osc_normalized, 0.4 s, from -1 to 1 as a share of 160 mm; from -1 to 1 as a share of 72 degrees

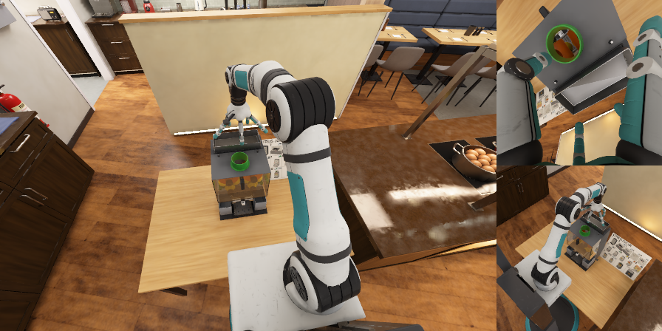R 670 117 543, 0 0 -100, 100 0 0, 134, tips 0 -76 146, 111 -36 130, 44 61 147, -44 61 147, -113 -36 129. Base. Head -9 52. Camera 18 177 1112, 61 -9 -78, -15 -99 0

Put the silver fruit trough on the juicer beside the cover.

done
